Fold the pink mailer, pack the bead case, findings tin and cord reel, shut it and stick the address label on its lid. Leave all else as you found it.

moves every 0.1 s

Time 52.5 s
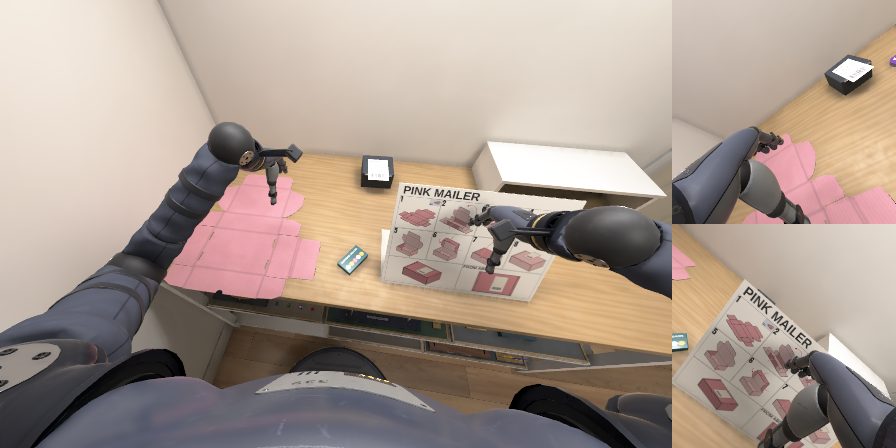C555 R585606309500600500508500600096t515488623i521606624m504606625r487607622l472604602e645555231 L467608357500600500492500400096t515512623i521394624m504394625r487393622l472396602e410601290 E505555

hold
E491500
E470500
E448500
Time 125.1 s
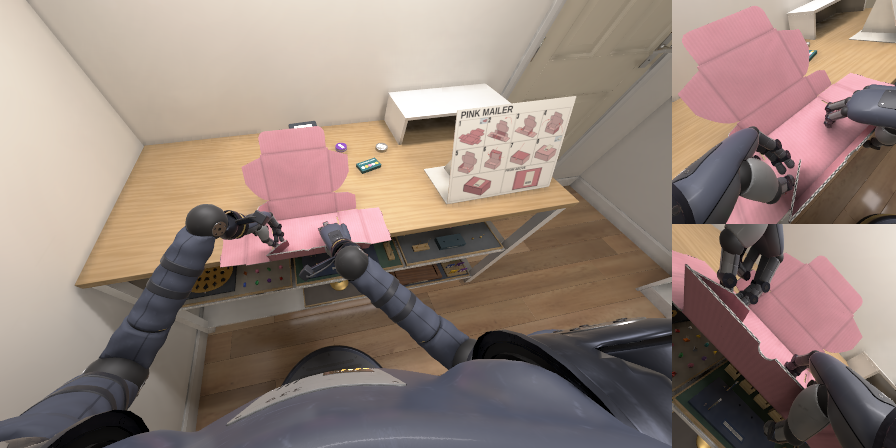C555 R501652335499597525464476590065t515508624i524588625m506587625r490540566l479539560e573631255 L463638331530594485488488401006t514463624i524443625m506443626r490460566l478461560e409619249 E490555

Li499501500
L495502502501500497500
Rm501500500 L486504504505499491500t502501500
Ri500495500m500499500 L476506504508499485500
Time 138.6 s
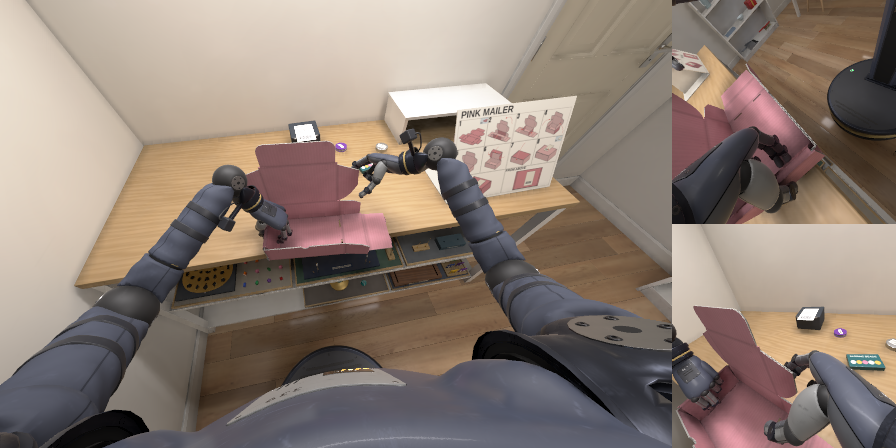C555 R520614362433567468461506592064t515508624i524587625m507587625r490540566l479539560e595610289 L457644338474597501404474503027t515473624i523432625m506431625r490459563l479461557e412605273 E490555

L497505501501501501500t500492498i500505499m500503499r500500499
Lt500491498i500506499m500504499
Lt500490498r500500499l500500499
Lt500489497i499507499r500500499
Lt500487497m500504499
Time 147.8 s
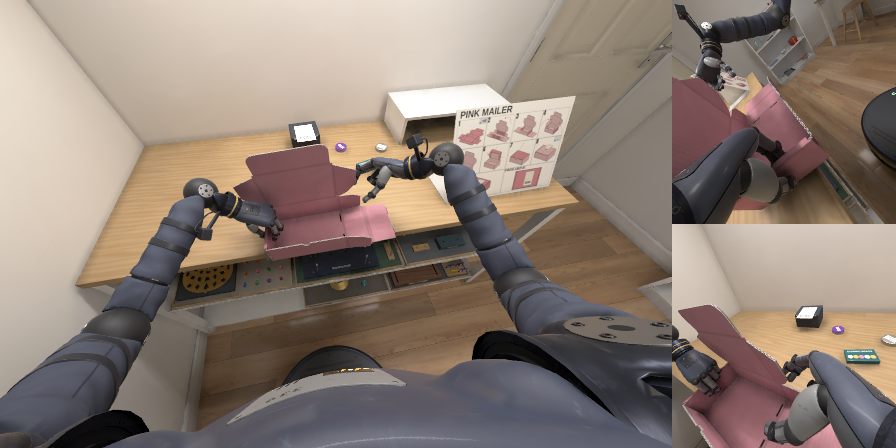C555 R522613359433567468462505592065t515508624i524589626m507587625r490540566l479539560e598611286 L456644339508600503401509493004t516465625i523445625m506446623r490456555l478459551e408610265 E490555

R499501502i499495500
Lt500482494i498506498m500503499
hold
Lt500490497i499503499m500502499
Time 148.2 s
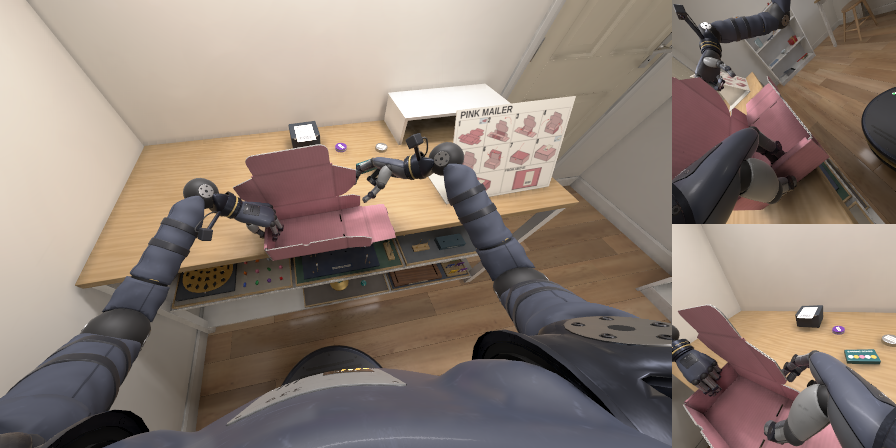C555 R522613359433567468462506592064t515508624i524587625m507587625r490540566l479539560e598611286 L456644339508600503401509493005t516465625i523445625m506446624r490456555l478459551e408610265 E490555

Ri500495500 Lt500499500i501500500m500501500r500500501
Lt500501500i501499500m500499500r500500501
Lt500502500i500497500m500497500r500500501
Lt500502499i500496500m500495500
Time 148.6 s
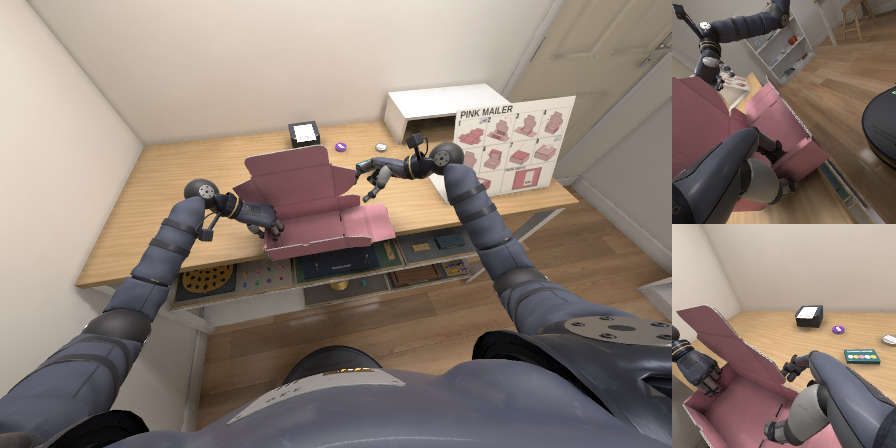C555 R522613359433567468462506592064t515508624i524586625m507587625r490540566l479539560e598611286 L457644339508600504401509493008t516468626i524445625m507446624r490457554l478459551e408610264 E490555

Lt500505499i500492500m500492501r500501502l500500501
Lt499509499i500488500m500488501r500502507l500501503
Ri499498500 Lm500490501r500502513l501502506
Lt499504500r500502515l501501504
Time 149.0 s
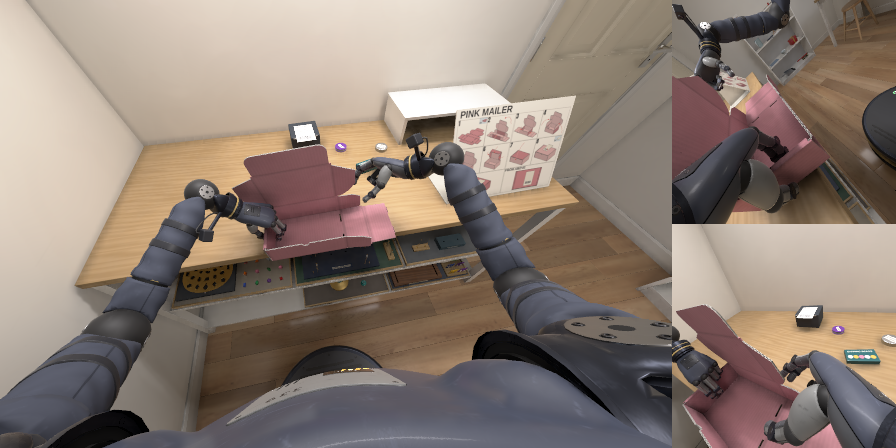C555 R522613359433567468462506592063t515508624i524585625m507587625r490540566l479539560e598611286 L457644339509600504401509493028t516476625i524433625m507434625r490458554l478460553e408610264 E490555

Ri500499500 Lt499500500r500501516
Lm500499500r500501513l501500502
Lr499500513
Ri500499500 Lt500499500r499499512
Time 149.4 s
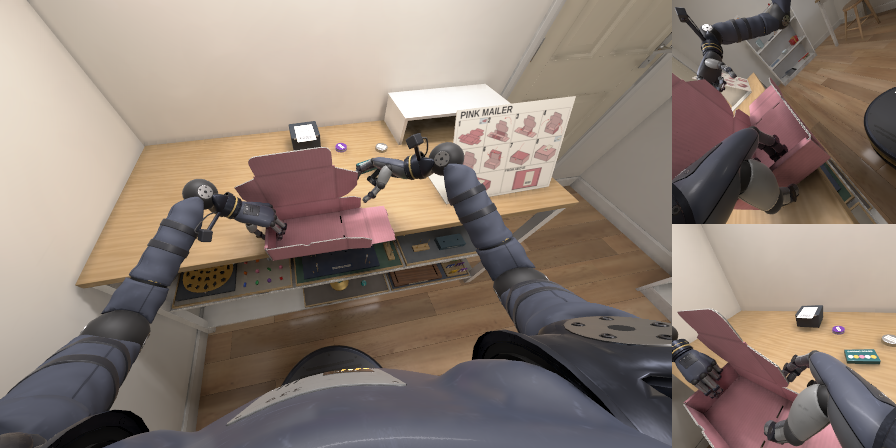C555 R523613359433567468462506592063t515508624i523585625m507587625r490540566l479539560e598611286 L457644339509599505401510492030t515476625i524431625m507431625r490460559l478460557e408610264 E490555

L498519498r499499513l500500502
Ri500499500 Lr500498514
Ri501500500 Lr500498515
L497513498494500502500r500498515l501500501
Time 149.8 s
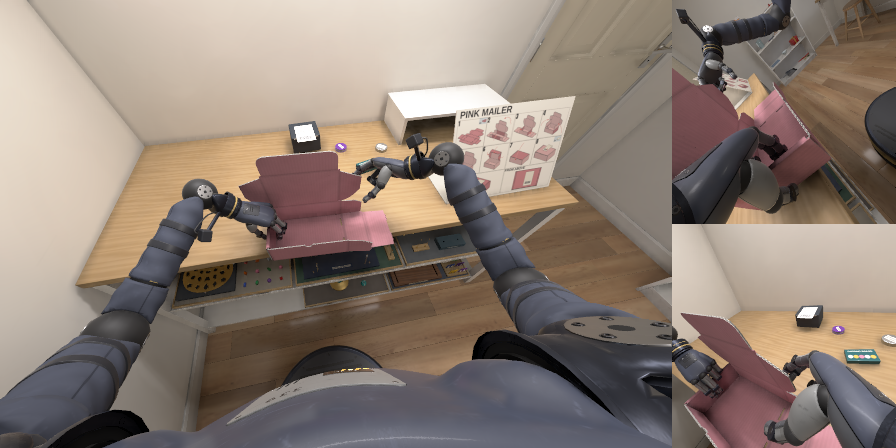C554 R523613359433567468462506592064t515508624i523586625m507587625r490540566l479539560e598611287 L457643339509599506401510492030t515476625i524431625m507431625r490459563l478460559e408610264 E490555

L497499498494499504500r500498515
L499492499495498504500r499498514
R500501501 L501495500r499497511
L501498499
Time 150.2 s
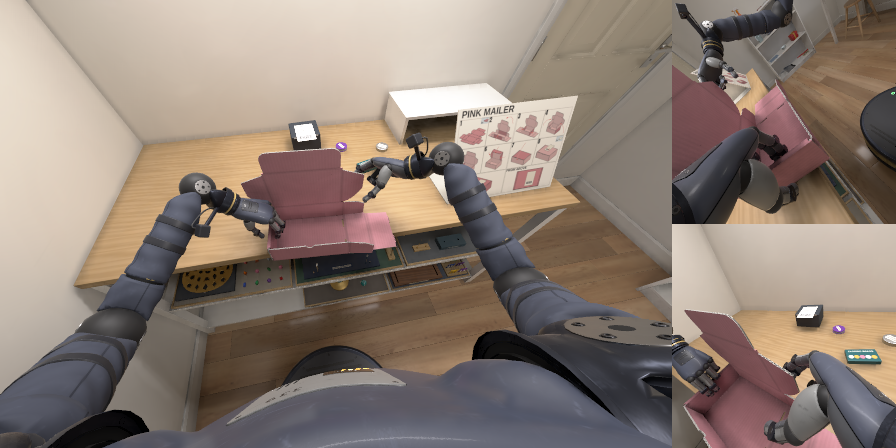C555 R523613358433567468462506592064t515508624i524586625m507587625r490540566l479539560e599611285 L456640337505600502401505490030t515476625i524431625m507431625r490458577l479460559e407609264 E490555

Ri499500500 Lr500499502
Lr500501499
R502502502t500506500i500494500m500494500 L502496500500500501500t500493500i500505500m500505500r501503490
R511503507t500512500i500488500m500488500 L506479500502499505500t500487500i500512500m500511500r501503488
